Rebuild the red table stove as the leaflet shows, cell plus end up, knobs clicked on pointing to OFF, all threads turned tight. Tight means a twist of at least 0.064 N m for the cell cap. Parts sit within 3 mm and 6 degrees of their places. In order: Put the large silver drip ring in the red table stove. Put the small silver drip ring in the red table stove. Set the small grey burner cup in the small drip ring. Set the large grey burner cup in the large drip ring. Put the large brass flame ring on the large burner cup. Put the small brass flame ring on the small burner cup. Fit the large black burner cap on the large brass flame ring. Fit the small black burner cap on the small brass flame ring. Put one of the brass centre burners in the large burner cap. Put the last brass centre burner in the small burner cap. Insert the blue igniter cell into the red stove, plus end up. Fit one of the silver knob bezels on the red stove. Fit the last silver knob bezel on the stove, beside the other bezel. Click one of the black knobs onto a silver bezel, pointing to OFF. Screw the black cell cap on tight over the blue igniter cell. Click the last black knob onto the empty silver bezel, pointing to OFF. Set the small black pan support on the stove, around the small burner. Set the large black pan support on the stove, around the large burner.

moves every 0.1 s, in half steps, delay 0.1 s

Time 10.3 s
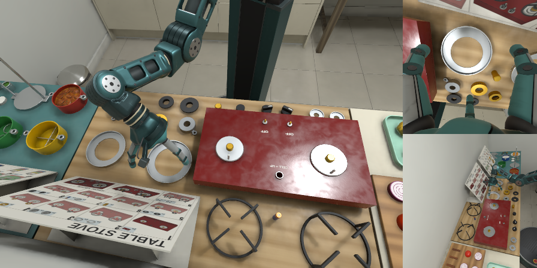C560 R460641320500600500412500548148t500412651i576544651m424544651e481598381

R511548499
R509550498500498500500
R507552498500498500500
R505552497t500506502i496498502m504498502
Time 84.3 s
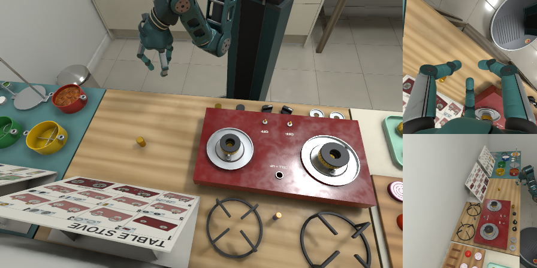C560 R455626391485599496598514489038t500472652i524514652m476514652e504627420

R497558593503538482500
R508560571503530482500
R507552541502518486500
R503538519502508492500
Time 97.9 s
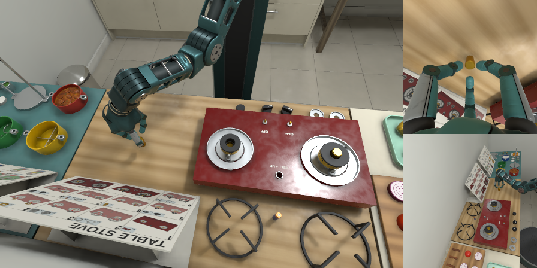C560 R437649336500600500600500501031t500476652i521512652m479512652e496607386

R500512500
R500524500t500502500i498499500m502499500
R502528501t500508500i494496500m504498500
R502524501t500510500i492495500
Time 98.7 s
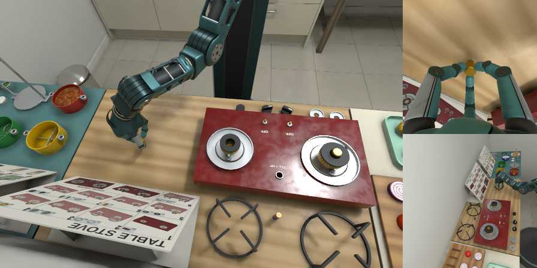C560 R437655336500600500600500501022t500482653i517510652m482510653e496607387

Ri488493494
hold
hold
R502476501500498500500
R507448498
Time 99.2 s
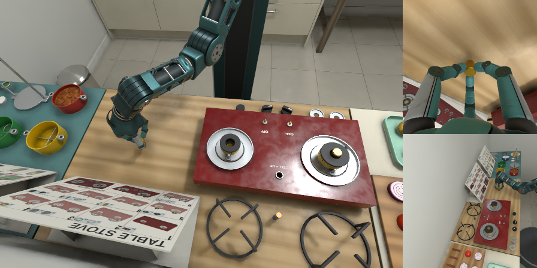C560 R437655336500600500600500501019t500483652i516509652m483510652e496607387

R522418494500492500500
R544402489500484500500m512493494
R571402484500476500500t500511495i487492493m514492493
R595414480502468499500t500512495i485491493m515491492
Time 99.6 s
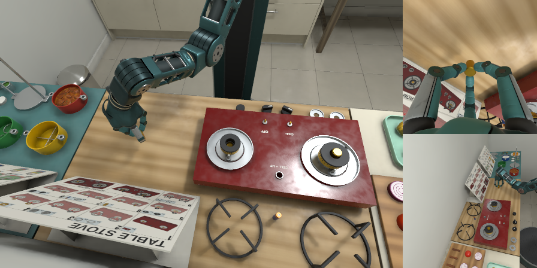C560 R444637334499600499600501510019t500483652i516509652m483510652e499607384

R610434476502462499500t500513494i485491492m516491491
R621456475501458498500
R630478473501454498500
R632492474502452499500
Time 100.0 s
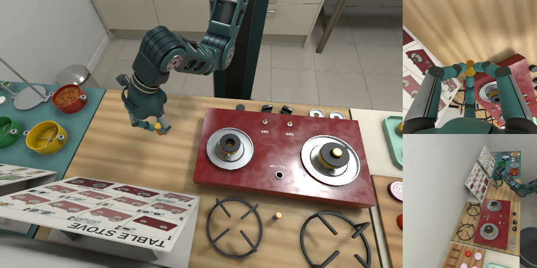C560 R464625330499600499594501534019t500484652i515509652m483510652e506608382

R634498474502452499500
R632500474501454498500
R626502479501456498500
R613504481501460498500
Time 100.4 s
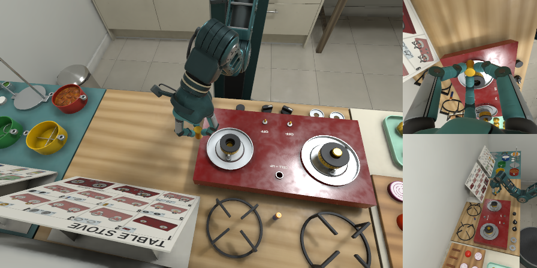C560 R493623324499600500577501564019t500484652i515509652m483510652e519612381

R580514489501472498500
R547524494499484498500
R517518498
R504506499
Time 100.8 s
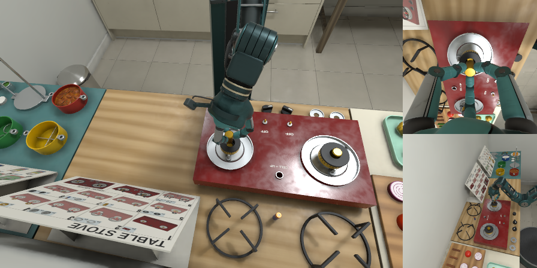C560 R511626322499600500561500579019t500484652i515509652m483510652e527614383

hold
hold
R500500500
R498502501
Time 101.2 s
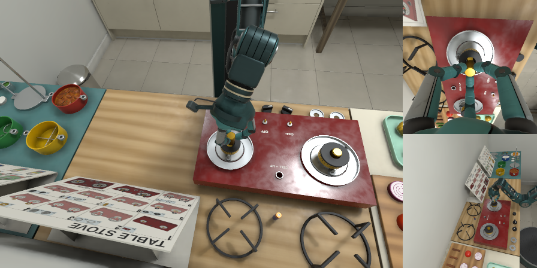C560 R512627322500600500561500580019t500484652i515509652m483510652e527615383

R498506501499500502500
R498508499
R500510500
R500512500
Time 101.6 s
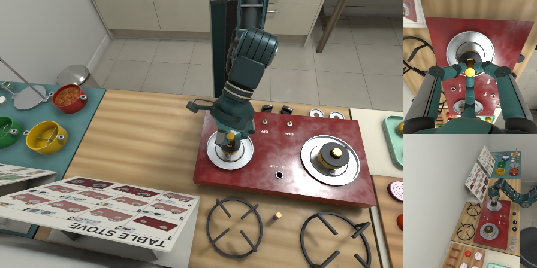C560 R511628322499600499561501580019t500484652i515509652m483510652e528615384

R500512500
R500510500
R500510500
R500510500
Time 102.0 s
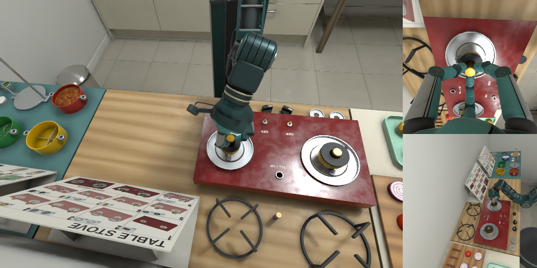C560 R511631321499600500561501580019t500484652i515509652m483510652e528617386

R502510501
R502510501
R500512500
R500510500
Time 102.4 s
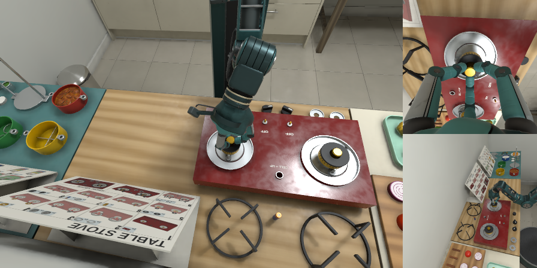C560 R511633322499600499561501580019t500484652i515509652m483510652e528617387

R500506500
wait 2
R500500500t500507497i491495496m509495496
Rt500501500i499499500m501499500
R500498500t500499500i501500500m499500500
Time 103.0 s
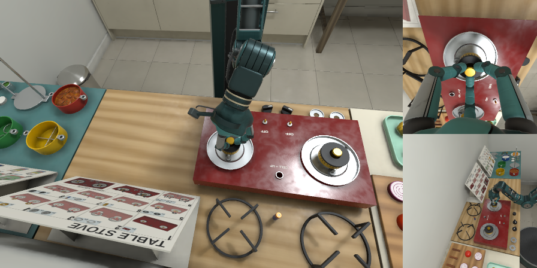C560 R511634322499600499561501580019t500483652i515509652m483510652e528618388

Rt500498500i501501500m499501500
Rt500498499i502501499m499501499
Rt500498499i502501499m498501499
Rt500495500i504502500m496502500
hold
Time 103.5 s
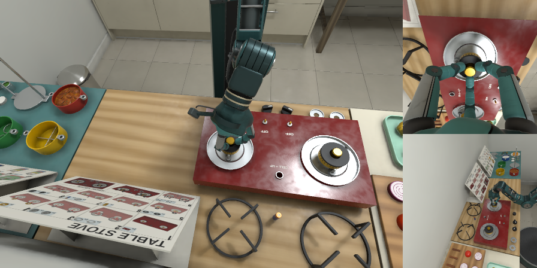C560 R511634322499600499561501580027t500479652i519511652m480512652e528617388

R500496500m499501501
R501478498500498500500
R505462491t500503500i498499500m502499500
R521464460500490500500t500505500i496498500m505497500
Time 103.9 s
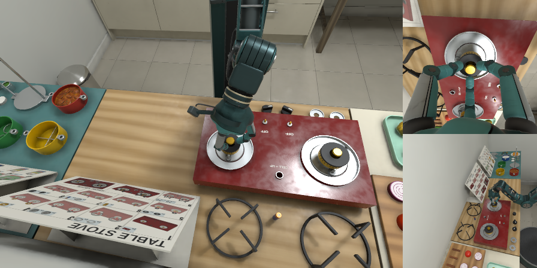C560 R512630321499600499560501580031t500477652i521512652m479512653e528616385

R539476428500478500500t500502500i499499500m502499500
R553488407502472501500t500503499i495497498m506497498
R559498398500470500500t500501500i499499500m502499500
R563504397498470499500t500504499i496498499m505497498
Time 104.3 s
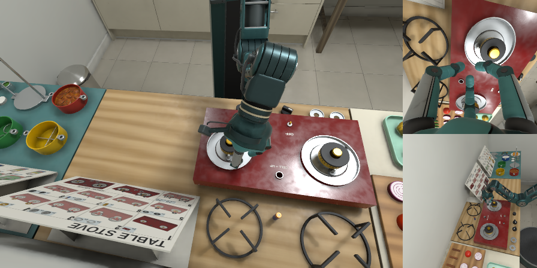C560 R522627302499600500544500590021t500481652i516509651m484509652e531606373

R562510401499470498500t500507497i492495496m509495496
R563524405499470498500t500499501i500500501m499500501
R562540411498472499500
R552558425498478499500t500496502i505503503
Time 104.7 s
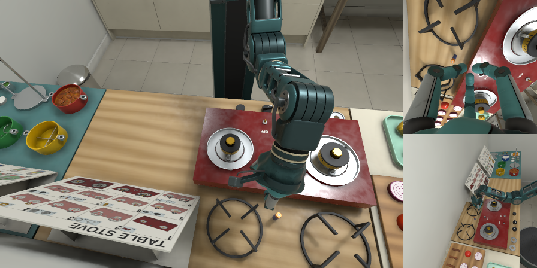C560 R534631284500600501526499597014t500483651i513508651m487507651e535597364

R540570445496484499500
R523566469
R509550488496496499500
R501528498
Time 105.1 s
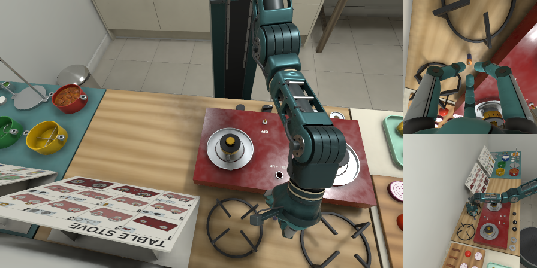C560 R541645274500600501516499599021t500481652i517510652m484509653e539587357

hold
hold
hold
R500512500
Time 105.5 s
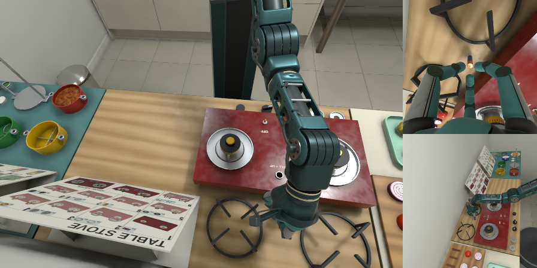C560 R541646274500600500515500599021t500481652i517510652m484509653e538587357

R500524500t500503500i498499500m503498500
R500528500t500505500i496497500m505497500
R500524500t500505500
R500514500t500505500i495497500m505497500
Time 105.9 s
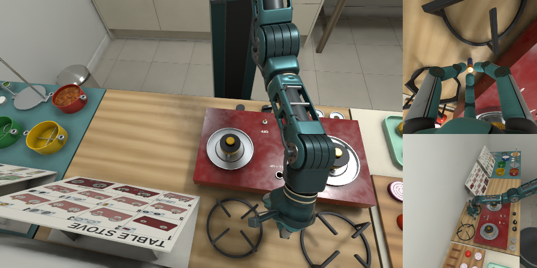C560 R541651274500600500516500599015t500484653i515508653m486508653e538587357

Rt500505500i495497500m505497500
Rt500501499i499499499m502499499
Rt500505497i493496496m508495495
Rt500510494i487492491m514492490
